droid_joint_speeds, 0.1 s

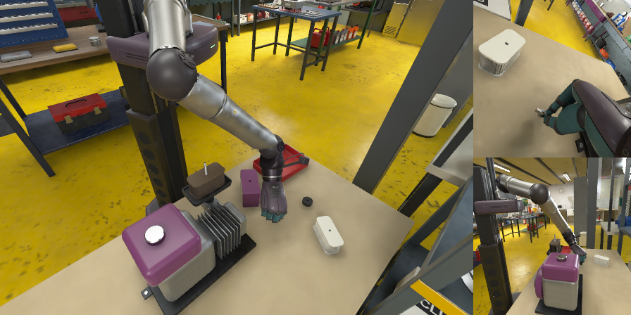R joints 51 106 45 83 -147 63 129, 521 -175 34, 0 0 -100, 52 -85 0, 0, tips 15 37 125, 17 51 125, 7 44 65, -10 42 58, -22 41 52. Torso joints 888. Base. Camera 589 -616 674, -32 67 -67, 90 44 1

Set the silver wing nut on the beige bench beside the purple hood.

[0.01, 0.07, -0.03, -0.06, -0.12, -0.06, 0.10, 1.00, 0.000, 0.000, 0.000, 0.000, 0.000, 0.000, 0.000, 0.000, 0.000, 0.000, 0.000, 0.000, 0.000, 0.000, 0.000, 0.000, 0.000, 0.000, 0.00]
